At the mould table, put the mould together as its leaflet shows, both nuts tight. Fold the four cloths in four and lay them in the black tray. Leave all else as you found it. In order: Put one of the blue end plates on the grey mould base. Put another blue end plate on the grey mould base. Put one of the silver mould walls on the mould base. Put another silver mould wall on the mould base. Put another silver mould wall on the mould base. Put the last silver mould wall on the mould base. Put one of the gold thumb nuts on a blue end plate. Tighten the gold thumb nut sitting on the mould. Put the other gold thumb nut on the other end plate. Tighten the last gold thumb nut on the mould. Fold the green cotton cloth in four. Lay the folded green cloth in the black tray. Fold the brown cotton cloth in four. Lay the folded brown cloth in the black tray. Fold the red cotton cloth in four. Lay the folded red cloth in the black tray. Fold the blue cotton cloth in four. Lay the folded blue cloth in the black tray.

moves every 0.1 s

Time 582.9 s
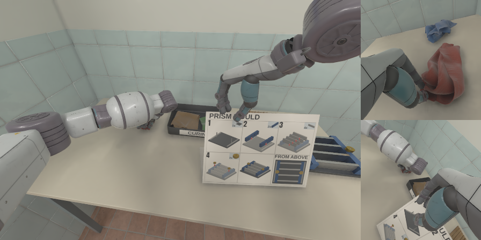C540 R536561331500600500445500584025t521535653i529581655m506581655e655519260 L450641403491596525598504521000t523458653i525431655m509446593e398576323 E506540

Lt499496500i501506499
Lt499496500i501506498
Lt499495500
Lt499495498i500505498
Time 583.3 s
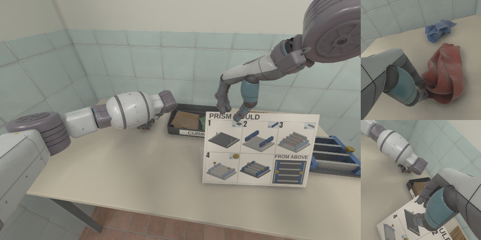C540 R536561331500600500445500584025t521535653i529581655m506581655e655519260 L450641402491596525598504521000t523456654i525434655m509446593e398576323 E506540

Lt500485495i502516495m500500497
Lt502475490i505526489m500501496
L499498500499502500500t502472489i505528488
L499491500499505500500t502471489i505528487m500500496
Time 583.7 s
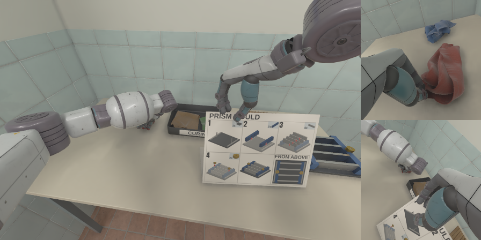C540 R536561331500600500445500584025t521535653i529581655m506581655e655519260 L450640402492597524598504519000t522456653i525436655m509447589e397576322 E506540

L498482500500508500500m500500496e488486498
L498475499500510500500m500500496e484482497
L498471498500513499500m500500496e481480496
L497471496498515499500t502471489m500500496e478481493
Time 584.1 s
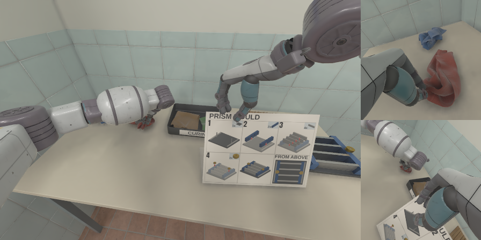C540 R536561331500600500445500584025t521535653i529581655m506581655e655519260 L450631402496597525600503504000t523456654i526436655m509446584e392570321 E506540

L496470497498517499500m500500496e476480492
L495471497498517499500m500499497e475480490
L495473497498518499500m500499498e475481489
L496471497497518498500m500499498e476481488
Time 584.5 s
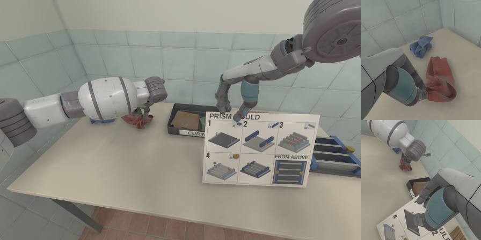C540 R536561331500600500445500584025t521535653i529581655m506581655e655519260 L448619400503597523598502479000t523456654i526436655m509445580e382562318 E506540

L496471496497518498500m500498498e476481487
L495471495498517499500
L495469495498517500500
L495470494498517500500
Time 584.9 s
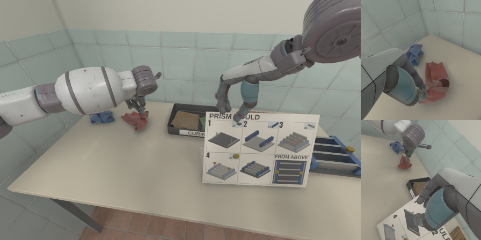C540 R536561331500600500445500584025t521535653i529581655m506581655e655519260 L447607398508598518590501456000t523456654i526436655m509444578e373555313 E506540

L495469494498516500500
L495472494499514500500e481484486
L496475495499512500500
L497479495499510500500
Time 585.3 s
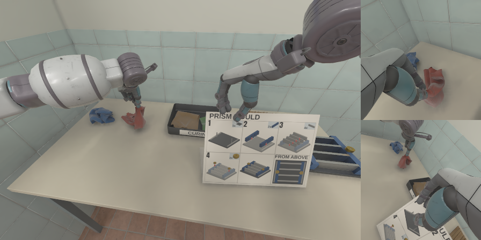C540 R536561331500600500445500584025t521535653i529581655m506581655e655519260 L445596396510598515580501440000t523455654i526436655m509444578e366548308 E506540

L497483496499508500500
L498487498499507500500
L499492499
hold
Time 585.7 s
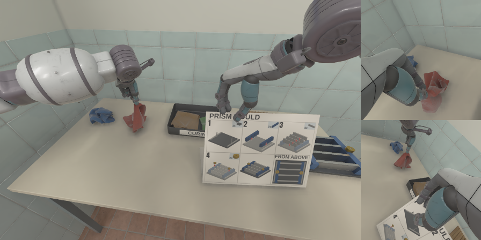C540 R536561331500600500445500584025t521535653i529581655m506581655e655519260 L444591395511599513575500434000t523455654i526436655m509444578e363546305 E506540

hold
hold
hold
hold
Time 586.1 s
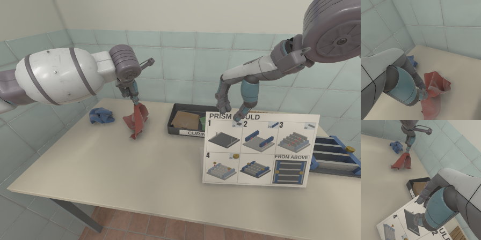C540 R536561331500600500445500584025t521535653i529581655m506581655e655519260 L444591395511599513575500434000t523455654i526436655m509444578e363546305 E506540

hold
hold
L500500500500501500500
hold
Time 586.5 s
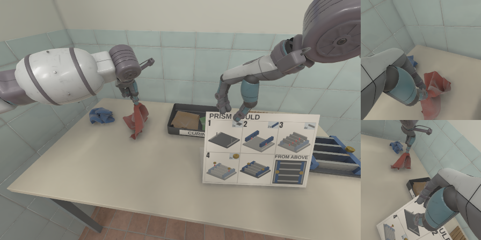C540 R536561331500600500445500584025t521535653i529581655m506581655e655519260 L444591395511599513575500433000t523455654i526436655m509444578e363546305 E506540

hold
hold
hold
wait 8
L499493498500502500500
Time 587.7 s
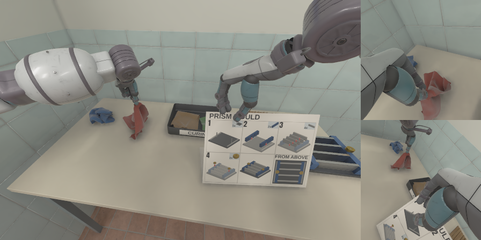C540 R536561331500600500445500584025t521535653i529581655m506581655e655519260 L444591395511599513574500433000t523455654i526436655m509444578e363546305 E506540

L498485496500506500500
L497475494500509500500e488488489
L497471492500511500500e488486488
L497466491500512499500t502471489e488486487
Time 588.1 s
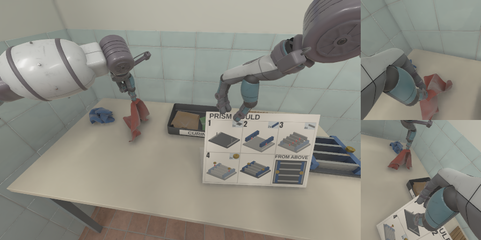C540 R536561331500600500445500584025t521535653i529581655m506581655e655519260 L443583392512599512567500426000t523455654i526436655m509444578e359542302 E506540

L497465490500514499500e487487485
L497464490500514499500
L496463490500514500500
L496463490500514500500
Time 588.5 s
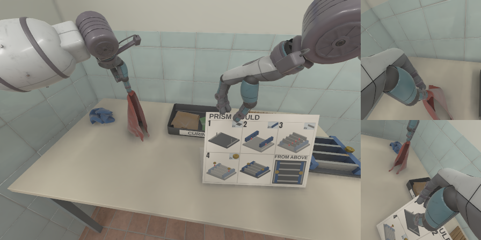C540 R536562331500600500445500584025t521535653i529581655m506581655e655519260 L442569388515598509552500414000t523455654i526436655m509444578e354538296 E506540

L496463489500514500500
L496463488499514499500
L496464488499513499500e491487487
L496463488500512499500
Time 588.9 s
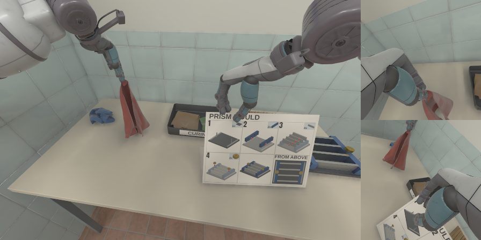C540 R536562331500600500445500584025t521535653i529581655m506581655e655519260 L441554383516599506534500406000t523455654i526436655m509444578e350534291 E506540

L496464487500512499500
L496468488500512500500
L496471490500511500500
L497474491500509500500
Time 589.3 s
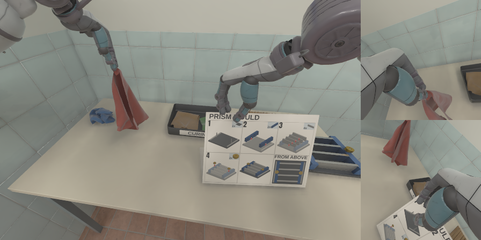C540 R536562331500600500445500584025t521535653i529581655m506581655e655519260 L439541379517599504519501402000t523455654i526436655m509444578e348531287 E506540

L498478492499507499500
L498483494499506499500
L498487496499504500500
L499492498500503500500
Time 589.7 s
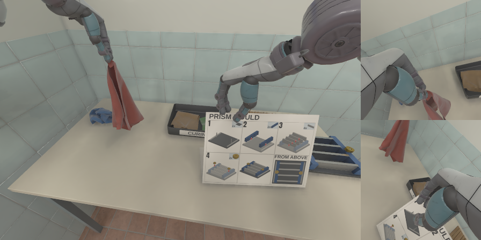C540 R536562331500600500445500584025t521535653i529581655m506581655e655519260 L438534376517598502510500401000t523455654i526436655m509444578e347529286 E506540

hold
L500500500500500500500
hold
hold
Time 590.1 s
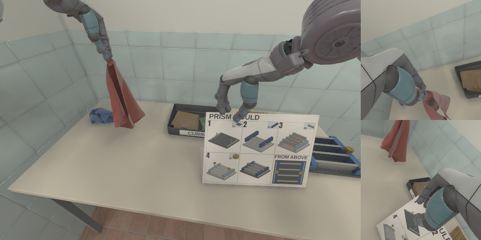C540 R536562331500600500445500584025t521535653i529581655m506581655e655519260 L438533376517598502509500400000t523455654i526436655m509444578e347529286 E506540

hold
hold
hold
hold
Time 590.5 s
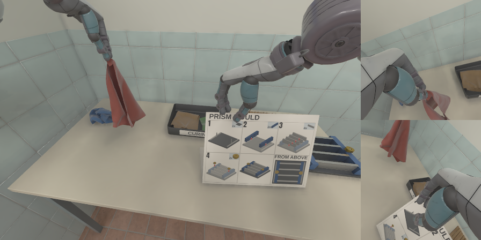C540 R536562331500600500445500584025t521535653i529581655m506581655e655519260 L438533376517598502509500400000t523455654i526436655m509444578e347529286 E506540

hold
hold
hold
hold
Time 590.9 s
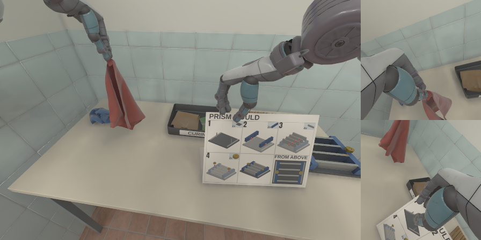C540 R536562331500600500445500584025t521535653i529581655m506581655e655519260 L438533376517598502509500400000t523455654i526436655m509444578e347529286 E506540

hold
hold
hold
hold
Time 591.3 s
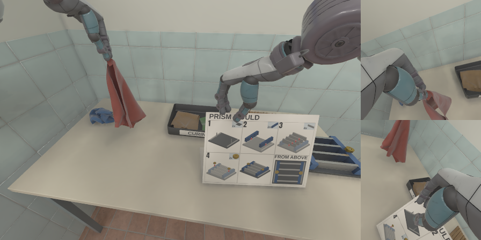C540 R536562331500600500445500584025t521535653i529581655m506581655e655519260 L438533376517598502509500400000t523455654i526436655m509444578e347529286 E506540

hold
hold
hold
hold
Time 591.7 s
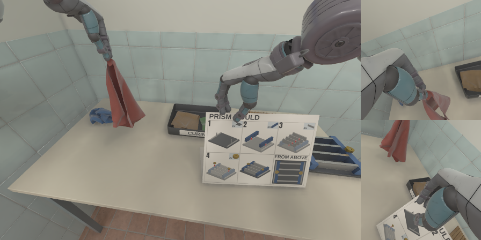C540 R536562331500600500445500584025t521535653i529581655m506581655e655519260 L438533376517598502509500400000t523455654i526436655m509444578e347529286 E506540

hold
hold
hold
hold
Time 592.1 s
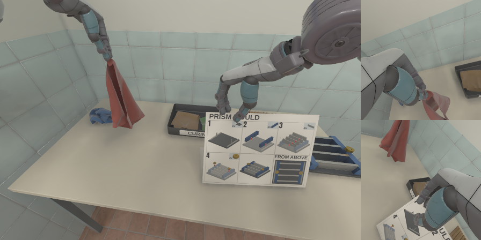C540 R536562331500600500445500584025t521535653i529581655m506581655e655519260 L438533376517598502509500400000t523455654i526436655m509444578e347529286 E506540

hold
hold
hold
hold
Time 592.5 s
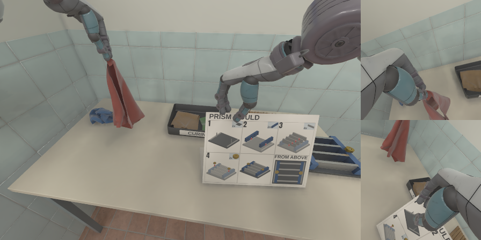C540 R536562331500600500445500584025t521535653i529581655m506581655e655519260 L438533376517598502509500400000t523455654i526436655m509444578e347529286 E506540

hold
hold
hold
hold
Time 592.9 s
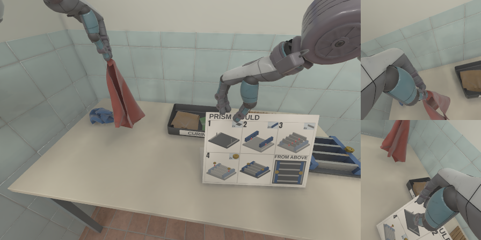C540 R536562331500600500445500584025t521535653i529581655m506581655e655519260 L438533376517598502509500400000t523455654i526436655m509444578e347529286 E506540

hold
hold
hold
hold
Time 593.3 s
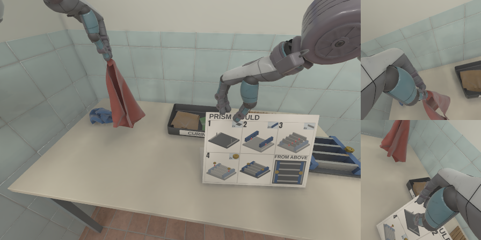C540 R536562331500600500445500584025t521535653i529581655m506581655e655519260 L438533376517598502509500400000t523455654i526436655m509444578e347529286 E506540

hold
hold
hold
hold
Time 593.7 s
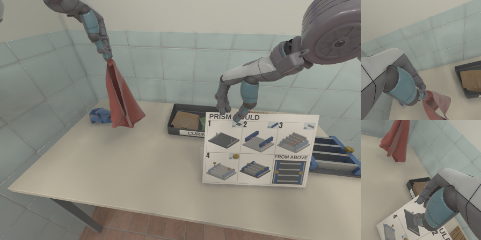C540 R536562331500600500445500584025t521535653i529581655m506581655e655519260 L438533376517598502509500400000t523455654i526436655m509444578e347529286 E506540

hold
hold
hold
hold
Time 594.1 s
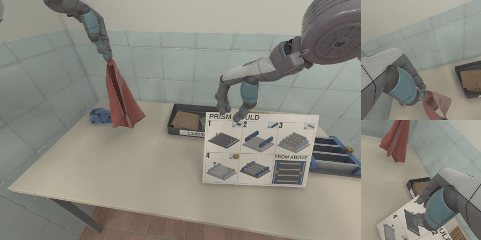C540 R536562331500600500445500584025t521535653i529581655m506581655e655519260 L438533376517598502509500400000t523455654i526436655m509444578e347529286 E506540

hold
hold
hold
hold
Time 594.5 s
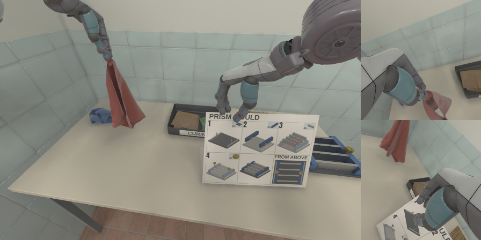C540 R536562331500600500445500584025t521535653i529581655m506581655e655519260 L438533376517598502509500400000t523455654i526436655m509444578e347529286 E506540

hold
R497501502500502502500t500497500i500503500m500503500 L500500500500499500500
R494502503499505504500t500494500i500506500m500507500 L500500500500498500500
R491504505499507506500t500493500i500507500m500507500 L500500500500497500500e499497499
R490504506499509507500 L499500500500496500500e500496499
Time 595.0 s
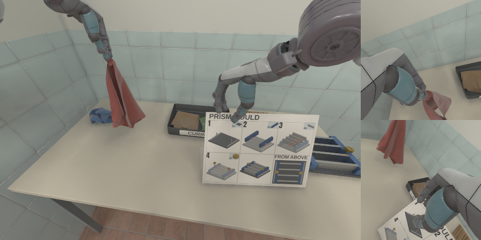C540 R534562332495600499450498587035t521530653i529586654m506586655e655520261 L438533376517598502512500401000t523455654i526436655m509444578e347528286 E506540

R488505507499511507500 L499500500500495500500
R487503508499512508500 L500499500500495500500
R486506507499512508500 L500501500500495500500
R487506507499512509500 L499500501500495500500
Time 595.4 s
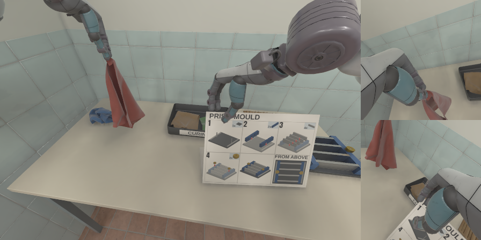C540 R529564335485599499465495594040t521528653i529588655m506588655e653521265 L438533375517598503518500402000t523455654i526436655m509444578e348527286 E506540

R486506507500512509500 L499500500500494500500
R486505507500512509500 L499500500500494501500
R486505507499512508500e494501511 L500500500500495501500
R487505508499512508500 L500499500500495500500
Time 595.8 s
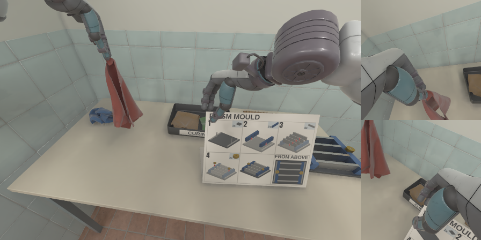C540 R522566338473596502482493598040t521528653i529588655m506588655e651523269 L438532376516599505526500403000t523455654i526436655m509444578e348527287 E506540

R486506508499512509500 L500500500500495500500
R486506507499513509500 L500500501500495500500
R487505507499513509500 L500500501500495501500
R486505507499512508500 L500500500500494500500
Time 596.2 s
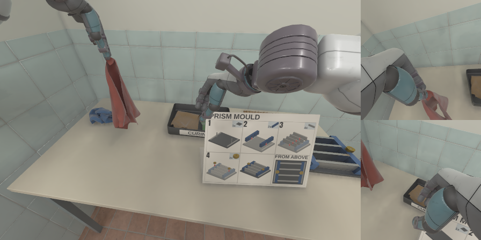C540 R516567341461592506500494600040t521528653i529588655m506588655e648525274 L438532376516598506533500406000t523455654i526436655m509444578e349526288 E506540

R486506507500512508500 L499500500500494500500
R485506506500512508500 L499500500500495500500
R486506506499512508500e490506515 L499500500500495500500
R486506507499512509500e489505515 L500500500500495500500
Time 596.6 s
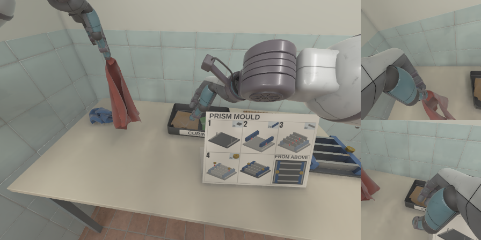C540 R510570344452587512517496598040t521528653i529588655m506588655e644528280 L437532376516598507540500408000t523455654i526436655m509444578e350526289 E506540

R485507507499512509500 L499500500500495501500
R483509507500512509500 L500501500500495501500
R480509509502509510500 L500499501500493500500
R477513509504506511500 L499500501500492500500
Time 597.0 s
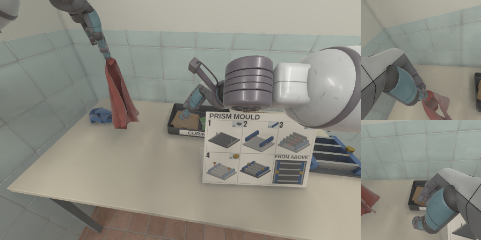C540 R503572348444580520532500595040t521528653i529588655m506588655e638533287 L437532376515598508547500412000t523455654i526436655m509444578e352525291 E506540

R475515510505505513500 L499500501500492500500e504496505
R473516509506504513500 L500500500500493500500
R473516510506504513500e483534515 L500499500500493500500
R472517509506504513500e482536515 L499500500500492501500
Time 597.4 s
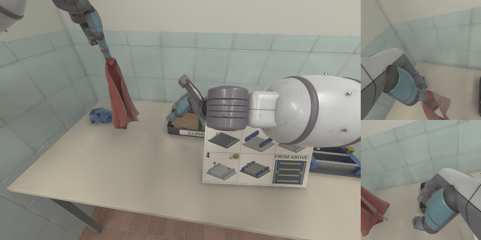C540 R492578352432568528538499593040t521528653i529588655m506588655e632546294 L437532376515598510556500417000t523455654i526436655m509444578e353524293 E506540

R472516510507505514500e480539514 L499500501500492501500
R473517510507505514500e479542512 L499501501499492500500
R475515509506504513500e479540509 L499500501499493500500e504492502
R477515508505504512500 L499500500500493500500
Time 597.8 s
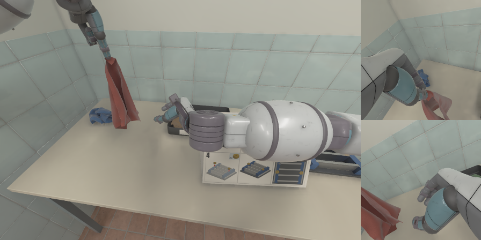C540 R481583356423552538544499590040t521528653i529588655m506588655e624561299 L436533377513599511565500424000t523455654i526436655m509444578e355522294 E506540

R479512507505503510500e481544503 L500499500500494501500e502489499
R482511506504503508500e481548499 L500500500500495500500
R486509505503502507500e484543496 L500499500500496500500e501490498
R490507504503502506500e488534495 L500500500e500491498
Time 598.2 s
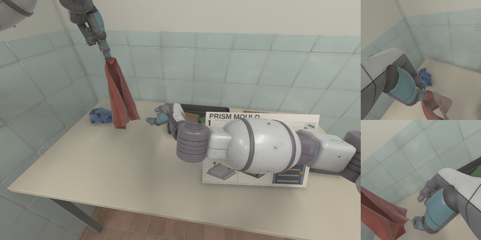C540 R473587360419541543547500588040t521528653i529588655m506588655e617578299 L436532377513598512570500429000t523455654i526436655m509444578e356519295 E506540

R494504502e493521497 Le500493498
L500500500500499500500
hold
L500499500
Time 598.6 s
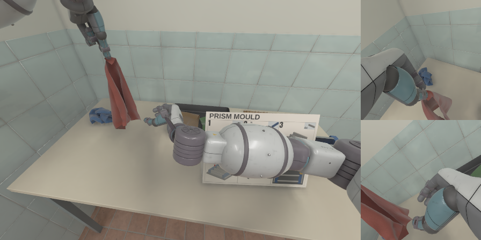C540 R472588360419537544548500588040t521528653i529588655m506588655e615583299 L436532377512598512571500430000t523455654i526436655m509444578e356517294 E506540

hold
hold
hold
hold
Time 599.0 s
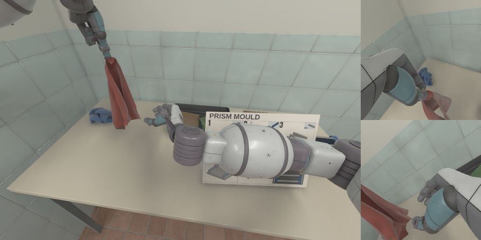C540 R472588360419537545548500588040t521528653i529588655m506588655e615583299 L436532377512598512571500430000t523455654i526436655m509444578e356517294 E506540

hold
hold
hold
hold
